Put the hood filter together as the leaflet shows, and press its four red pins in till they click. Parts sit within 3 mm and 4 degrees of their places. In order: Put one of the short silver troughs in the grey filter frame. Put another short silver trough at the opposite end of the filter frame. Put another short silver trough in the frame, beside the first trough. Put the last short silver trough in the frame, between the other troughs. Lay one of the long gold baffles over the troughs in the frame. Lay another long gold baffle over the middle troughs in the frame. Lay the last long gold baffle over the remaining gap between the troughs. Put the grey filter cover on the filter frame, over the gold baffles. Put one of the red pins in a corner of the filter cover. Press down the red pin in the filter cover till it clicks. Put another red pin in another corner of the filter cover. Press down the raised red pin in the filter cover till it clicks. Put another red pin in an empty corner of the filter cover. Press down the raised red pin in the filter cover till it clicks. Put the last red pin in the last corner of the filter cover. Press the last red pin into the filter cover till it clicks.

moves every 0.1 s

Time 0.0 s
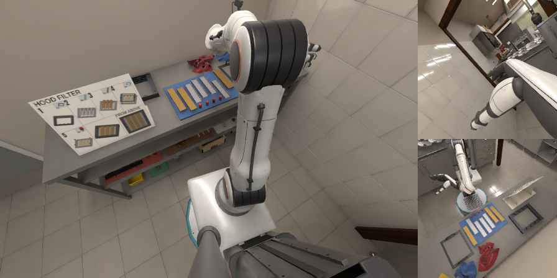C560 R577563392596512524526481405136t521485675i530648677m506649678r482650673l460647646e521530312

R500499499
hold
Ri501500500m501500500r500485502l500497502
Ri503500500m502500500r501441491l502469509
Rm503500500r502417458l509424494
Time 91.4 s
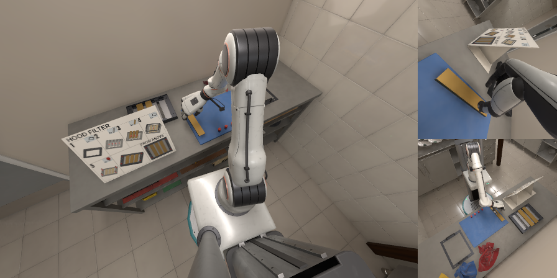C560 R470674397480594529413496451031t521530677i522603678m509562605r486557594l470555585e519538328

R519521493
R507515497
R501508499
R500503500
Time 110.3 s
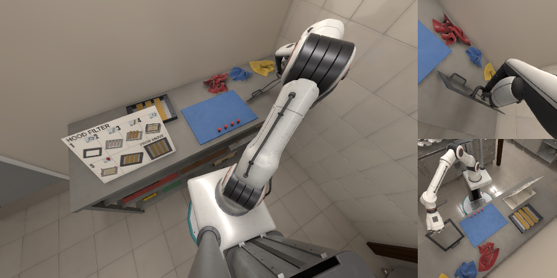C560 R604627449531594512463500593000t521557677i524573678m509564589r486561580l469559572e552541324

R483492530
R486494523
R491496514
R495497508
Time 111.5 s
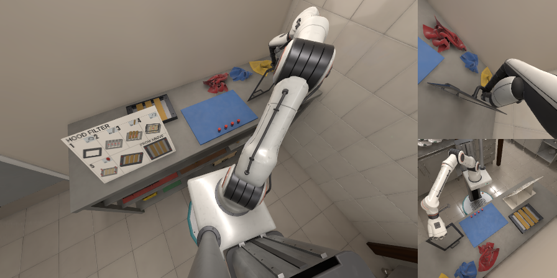C560 R597621461531594513463500593000t521557677i524573678m509564589r486561580l469559572e551545331

R485482495
R476488494
R472488493500499500500
R471484492500497500500
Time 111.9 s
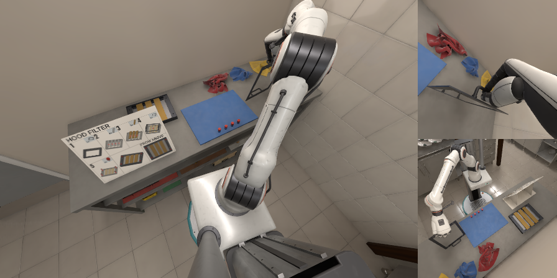C560 R587616459531594513462500592000t521557677i524573678m509564589r486561580l469559572e547541327

R464483490500495500500
R457486488500495500500
R450491487499494500500
R447495487499493500500
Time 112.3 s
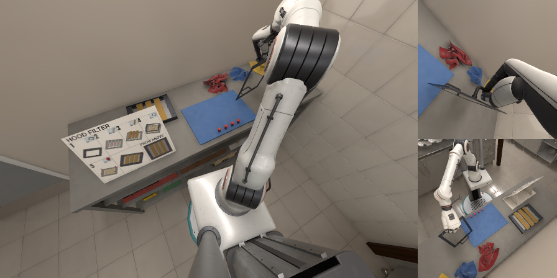C560 R568611454531594516454500589000t521557677i524573678m509564589r486561580l469559572e540534320

R446498487500493501500
R447498486500493501500
R447497486499492501500
R447497487499491501500
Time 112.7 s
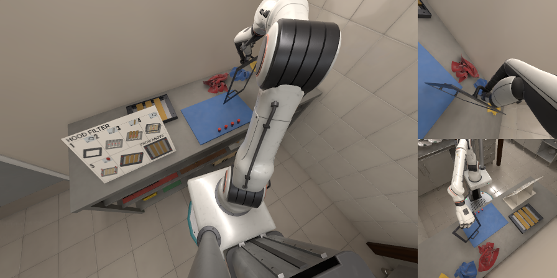C560 R547611449529594519445500584000t521557677i524573678m509564589r486561580l469559572e533530312

R447498488500491501500
R447498488500491501500
R447497488499491501500
R447497489499491501500
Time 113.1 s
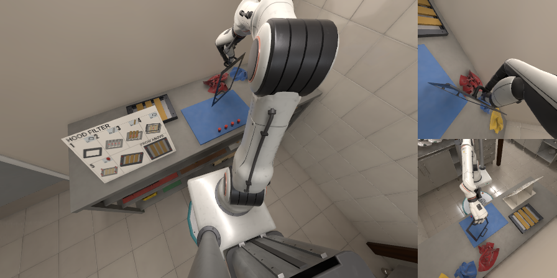C560 R521610444526594523433501574000t521557677i524573678m509564589r486561580l469559572e528528307

R447498489500491501500
R447498490500490501500
R448497490500490502500
R448498491499490502500
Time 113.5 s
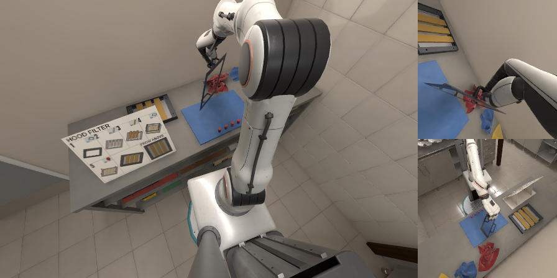C560 R497610440522594527423500564000t521557677i524573678m509564589r486561580l469559572e524527305

R447498491499490501500
R447498491500490501500
R448497491500490501500
R448497490500490501500
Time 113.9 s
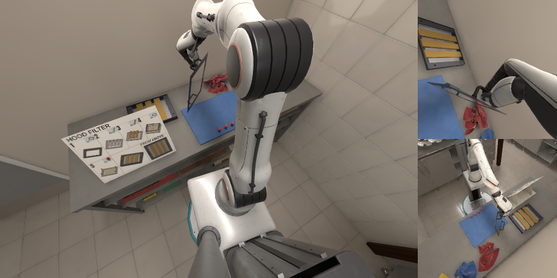C560 R473610436519594529414501551000t521557677i524573678m509564589r486561580l469559572e519528306

R448497490500490502500
R448497490500490502500
R448498489500490501500
R448497488500490501500
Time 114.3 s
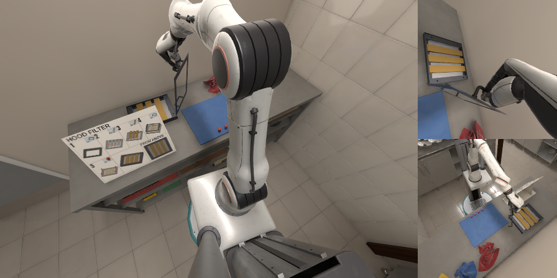C560 R449610431514594532407501537000t521557677i524573678m509564589r486561580l469559572e514529309

R448498486500490501500
R450497486500491501500
R450497485500492501500
R449497485500492502500
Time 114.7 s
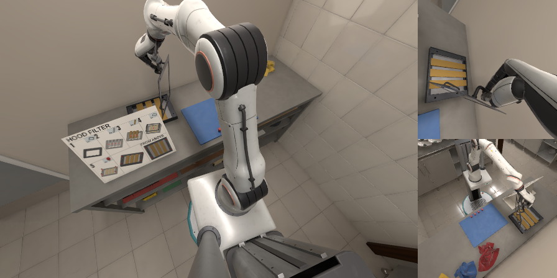C560 R426609425509594533403501525000t521557677i524573678m509564589r486561580l469559572e507532312

R449498484500492502500
R450498484500492501500
R450497483500493501500
R452497483500494501500
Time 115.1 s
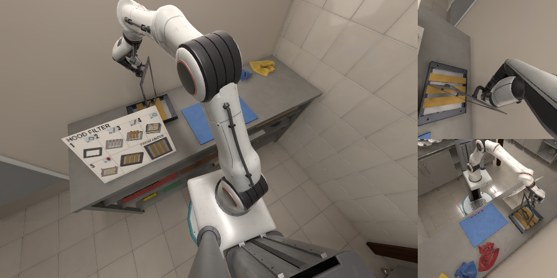C560 R403609418506594534401501514000t521557677i524573678m509564589r486561580l469559572e498536315

R457498485500494501500
R463500488500495502500
R469501490500496502500
R474500491500497501500
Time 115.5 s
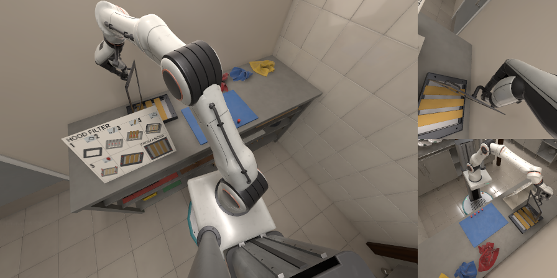C560 R386610412503594534400501507000t521557677i524573678m509564589r486561580l469559572e490541318

R479499492500498501500
R484499493
R491501496
R497502498
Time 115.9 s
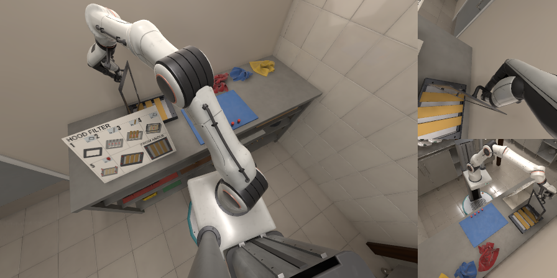C560 R380611410502594534400500506000t521557677i524573678m509564589r486561580l469559572e486544319

hold
R501499499
hold
hold
